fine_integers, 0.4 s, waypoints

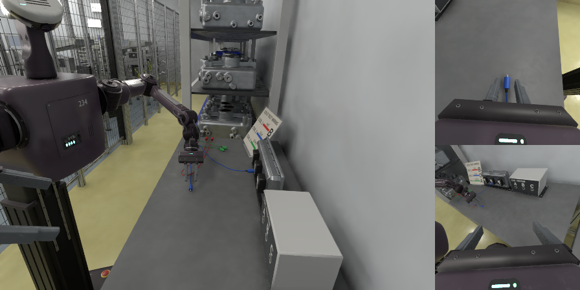R 332 -302 1174, 46 69 -56, 73 -65 -21, 110. L 387 283 889, 18 -62 -77, -96 -28 0, 31. Base. Camera 677 -549 1433, -19 90 -40, 97 22 3
33245,-30203,117396,-22207,-8464,-10230,11000,38679,28284,88877,20957,-15696,7631,3059,0,0,0

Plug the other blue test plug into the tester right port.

33286,-30184,117387,-22212,-8462,-10218,11000,38920,27342,86254,21024,-15589,7589,3059,-16,-5,2
